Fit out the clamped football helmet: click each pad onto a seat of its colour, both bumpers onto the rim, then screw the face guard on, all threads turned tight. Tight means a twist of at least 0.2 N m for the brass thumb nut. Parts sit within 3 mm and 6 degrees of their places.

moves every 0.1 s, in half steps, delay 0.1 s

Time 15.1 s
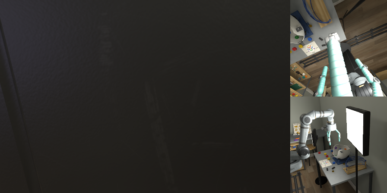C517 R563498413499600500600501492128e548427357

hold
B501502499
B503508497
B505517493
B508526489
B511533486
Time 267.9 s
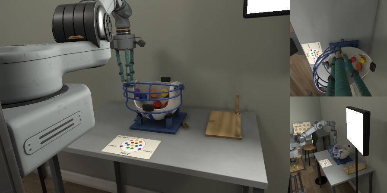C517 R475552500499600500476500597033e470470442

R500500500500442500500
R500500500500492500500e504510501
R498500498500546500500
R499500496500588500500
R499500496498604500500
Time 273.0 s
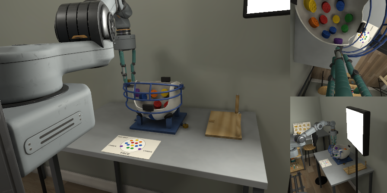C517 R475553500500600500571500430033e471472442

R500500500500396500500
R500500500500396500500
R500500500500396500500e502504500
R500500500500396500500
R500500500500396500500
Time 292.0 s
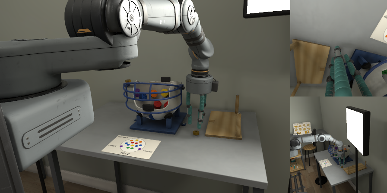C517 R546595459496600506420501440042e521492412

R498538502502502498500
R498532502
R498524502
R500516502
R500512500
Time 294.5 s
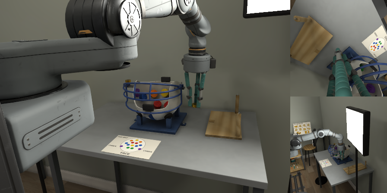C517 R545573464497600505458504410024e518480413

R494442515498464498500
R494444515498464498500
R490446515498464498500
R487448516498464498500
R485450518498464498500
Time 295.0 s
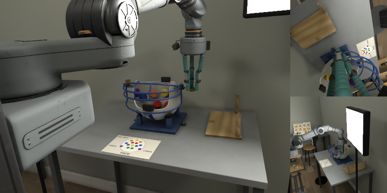C517 R542557468497600504491503400024e515472416

R483456518498464498500
R481460517496464497500
R475466516496464497500
R473472518498464498500
R476478514498468498500
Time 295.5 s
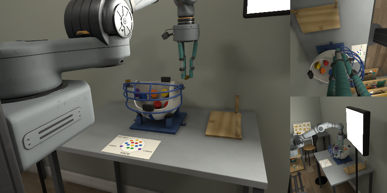C517 R537546473499600501526501403024e510467421

R482482511498474498500
R489486508498480500500
R493490503498486500500
R498496502500492500500
hold
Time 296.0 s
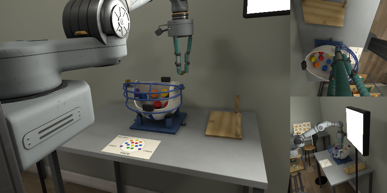C517 R533542475500600500545500411024e506466424

hold
R500514500
R500528500
R500530500
R502524498
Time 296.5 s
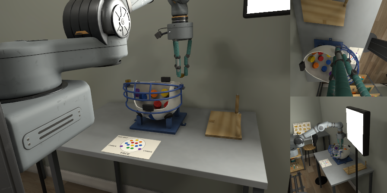C517 R533546475500600500546500411024e506467424

R500518498e507514497
R500514500
R502510500
R500510500
R500510500
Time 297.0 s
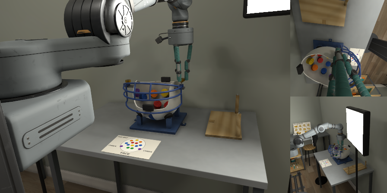C517 R533550475499600500546500411024e507470423

R500510500
R500506500
R500506500
hold
hold
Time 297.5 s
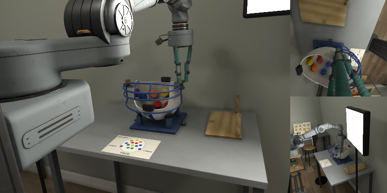C517 R533552475500600500546500411024e507470423

R500506500500542500505
R500506500500584500500
R500506500500598500500
R500506500500598500500
R500504500500600500500e502512498
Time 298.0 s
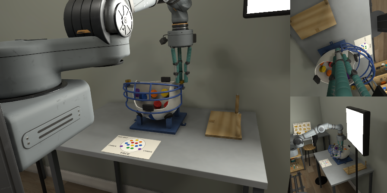C517 R533552475500600500489500401024e507470423

R500504500500600500500
R502504498500600500500
R502504498500600500500
R502504498500600500500
R502502498500600500500
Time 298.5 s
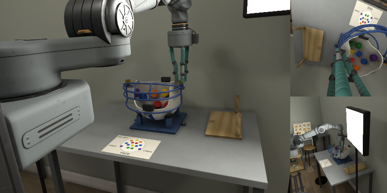C517 R533552476500600500413500450025e508472423

R500502498500600500500
R500502498500600500500e503512496
R500502498500598500500
R500502498500592500500
R500502498500558500500
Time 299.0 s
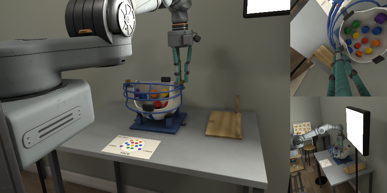C517 R533552476500600500408500540025e508474423

hold
hold
hold
R500502498500496500510
R500502498500486500508
R500502498500452500500
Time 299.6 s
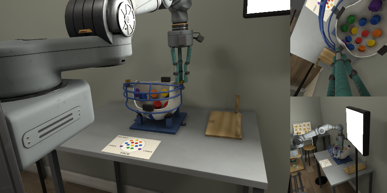C517 R533552476500600500416500554025e508474423

R500498500500414500500
R500498500500398500500
R500500500500396500500e500498498
R500500500500396500500
R500500500500396500500
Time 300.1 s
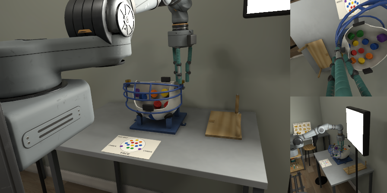C517 R533552475500600500402500482033e508473423

R500500500500396500500
R498500502500396500500
R500500500498396500500
R502500500498396500500
R500500500500396500500e502502500
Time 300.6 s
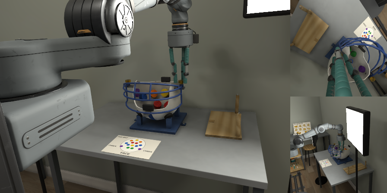C517 R533552475500600500452500412033e507471423

R500500500500394500500
R500500498500394500500
R500500500500396500500
R500500502500396500500
R500500500498396500500
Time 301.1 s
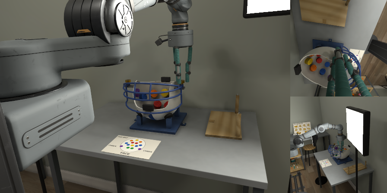C517 R533552475500600500557500418033e507470423

R500500500498396500500
R500500500500396500500e502504500
R500500500500396502500
R500500498500396500500
R500500500500396500500
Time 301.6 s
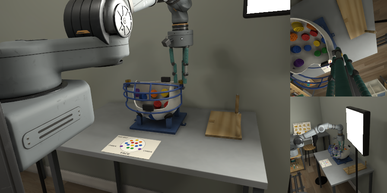C517 R533552475499600500600501503033e507470424

R500500500498394500500
R500500500498394500500
R500502500500396500500
R500500500500396500500
R500498500500396500500e502504498
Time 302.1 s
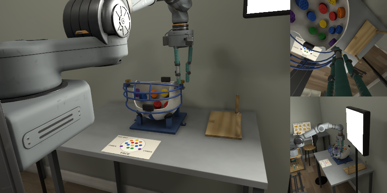C517 R533552475500600500560501580033e507469424

R498500502500396500500
R500502500500404500488
R500500500500444500500
R500500500500492500500
R500500500500546500500
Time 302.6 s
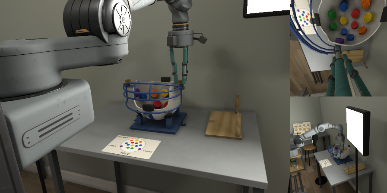C517 R533552475499600500472500596031e507469424

R500500498500586500500
R500500498500602500500
R500500498500606500495e502508498
R500500498500606500500
R500500498500604500500
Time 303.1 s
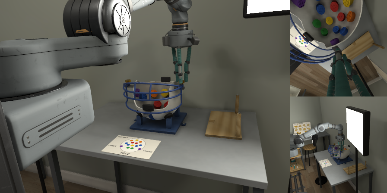C517 R533552476500600500542500591025e507469424

R500500498500604500500
R500500498500606500500
R500500498500604500500
R500500498500604500500e501504496
R498500498500604500500
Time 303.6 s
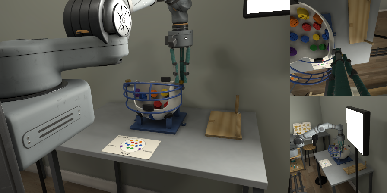C517 R533552476500600500597500524025e507469424

R498500498500606500500
R498500498500606500500
R500500498502604500500e505506495
R500500498502604500500
R500500500500604500500
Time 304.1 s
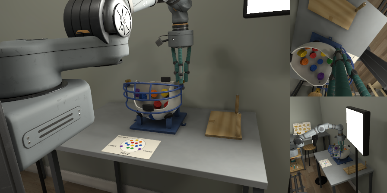C517 R533552475500600500566500425025e507470424

R500500500500604500500
R500500500500604500500
R500500500500604500500
R500500500500606500500e502508498
R500500500500606500500
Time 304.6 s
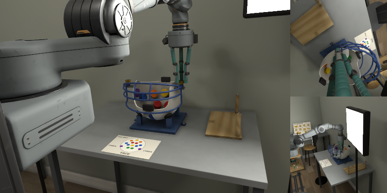C517 R533552475499600500482499402025e507471424

R500500500500604500500
R500500500500604500500
R500500500500604500500e502508498
R500500500500604500500
R500500498500606500500
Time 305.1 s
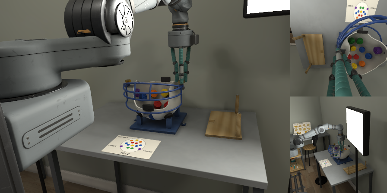C517 R533552475499600500404499471025e508473423

R500500498500604500500
R500500498500596500500e503510496
R500500498500562500500
hold
hold
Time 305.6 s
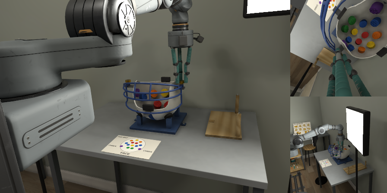C517 R533552476499600500415499553025e508474423

hold
R500500498500496500510
R500500498500486500508
R502500498500450500500
R500500500500414500500
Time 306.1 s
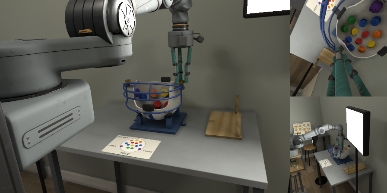C517 R533552475499600500414499551032e508474423

R498500502500398500500
R500500502500396498500
R500500500500396500500
R500500500500396500500e500500500
R500500500500396500500
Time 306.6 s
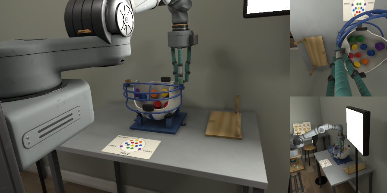C517 R533552475499600500407499463033e508472423

R500500500500394500500
R502498500500396500500
R500500500500396500500
R500500500500394500500
R500500500500396500500e500502500
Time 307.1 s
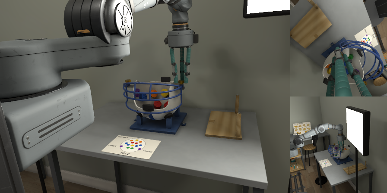C517 R533552475499600500481500402033e507471423

R500500500500396500500
R500500500500396500500
R500500500500396500500
R498500500500396500500
R500500500500394500500
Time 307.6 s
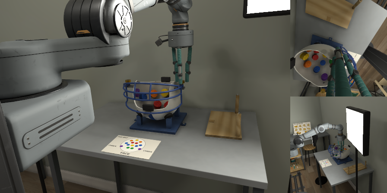C517 R533552475499600500565500424033e507470424

R500500500500396500500
R500500500498396500500e500506502
R500500500498396500500
R500502500500396500500
R500500498500394500500
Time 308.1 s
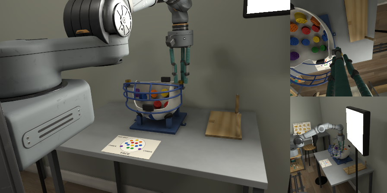C517 R533552476499600500597501523033e507470424

R500498500500396500500
R500500500500396500500
R500502500500396500500
R500500500500396500500
R500500500500396500500e502506500
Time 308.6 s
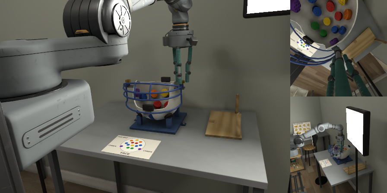C517 R533552475499600500533500594033e507468424

R500500500500402500488
R500500500500442500500
R500500500500492500500
R500500500500546500500
R500500498498586500500
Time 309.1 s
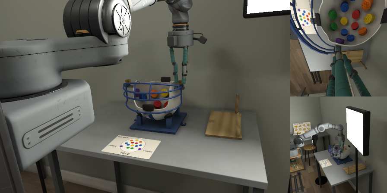C517 R533552476499600500471500596026e507469424

R500500498500602500500
R500500498500606500495e503504496
R500500498500606500500
R500500498500604500500
R500500498500604500500
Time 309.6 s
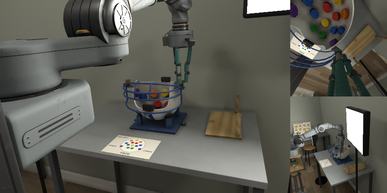C517 R533552476500600500550500586025e507469424

R500500498500604500500
R500500498500606500500e502506500
R500500498500606500500
R500500498500606500500
R500500498500604500500
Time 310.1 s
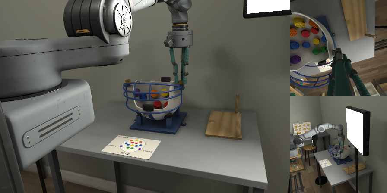C517 R533552476500600500600500494025e507470424

R498500498500604500500
R498500498500604500500e501506496
R498500498500604500500
R498500498502604500500
R498500498500604500500
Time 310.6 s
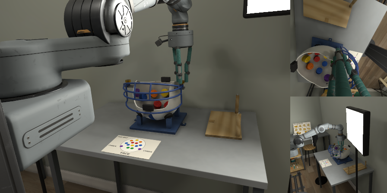C517 R533552476500600499550500413025e507470424

R498500498500604500500
R498500500500606500500e502510500
R500500500500604500500
R500500500500604500500
R500500500502606500500
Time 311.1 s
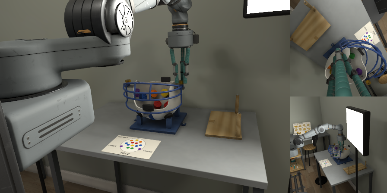C517 R533552475500600499454499411025e507472424

R500500500502606500500
R500500500500604500500
R500500500500604500500e502512498
R500500500500604500500
R500500500500604500500
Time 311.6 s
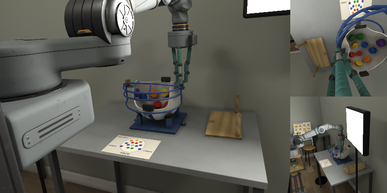C517 R533552475500600500400500490025e508473423

R502500500500598500500
R502500500500562500500
hold
hold
hold
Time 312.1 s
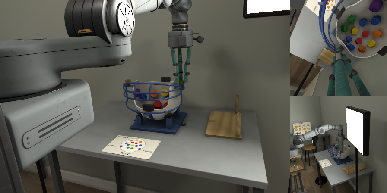C517 R533552475499600499416500554025e508474423

R502500498500496500510
R502500498500486500508
R500500500500452500500
R498500502500414500500
R498500502500398500500
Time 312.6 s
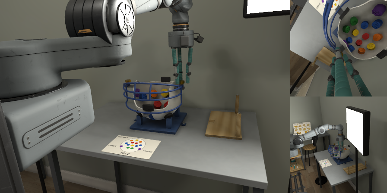C517 R534552475500600500408500539033e508474423

R498500500500396500500e500498500
R500500500500396500500
R500500498500396500500
R500500500500396500500
R500500500500396500500
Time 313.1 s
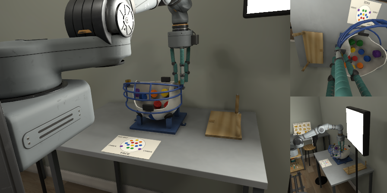C517 R533552475500600500416500445033e508472423

R500500500500396500500
R500500500500396500500
R500500500500396500500e503504505
R500500500498396500500
R500500500500396500500
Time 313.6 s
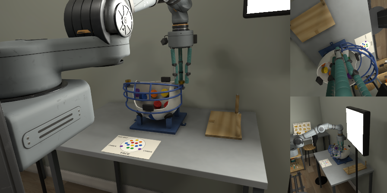C517 R533552475500600500501500400033e507470423

R500500500500394500500
R500500500500394500500
R500500500500396500500
R500500500498396500500
R500500500498396500500e500506502
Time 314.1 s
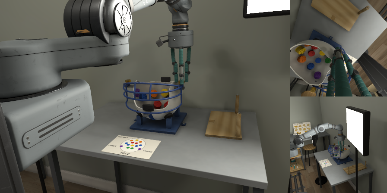C517 R533552475500600500579500439033e507469423

R498500500500396500500
R500500498500396500500
R500500500500396500500
R500500502498394500500
R500500500498396500500
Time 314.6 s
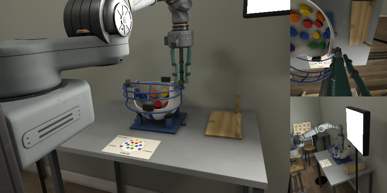C517 R533552475500600500595500533033e507469424

R500500500500396500500
R500500500500396500500e502506500
R500500500500396500500
R500500500500396500500
R500500500500404500488
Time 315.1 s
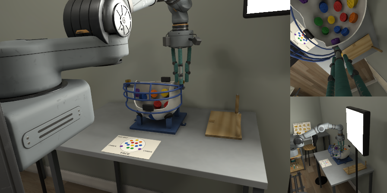C517 R533552475500600500514500599033e507469424

R500500500500442500500
R500500500500492500500
R500500500500546500500
R500500498498586500500
R500500498500602500500e504508501
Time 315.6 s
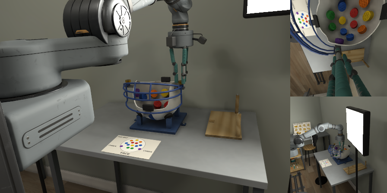C517 R533552476499600500484500599025e507468424

R500500498500604500495
R500500498500604500500
R500500498500604500500
R500500498500606500500
R500500498500606500500
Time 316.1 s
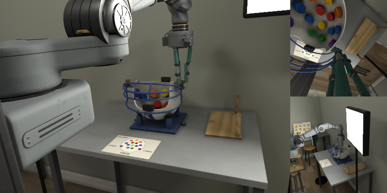C517 R533552476500600500573500568025e507469424

R500500498500604500500
R500500498500604500500e502506498
R500500498500604500500
R500500498500606500500
R500500498500606500500
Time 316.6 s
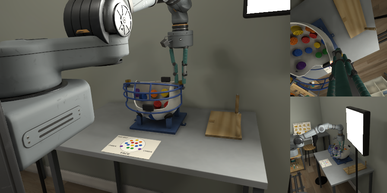C517 R533552476500600499599500485025e507470424

R500500498502604500500
R500500498502604500500e505504497
R500500498500604500500
R500500498500604500500
R498500498500604500500
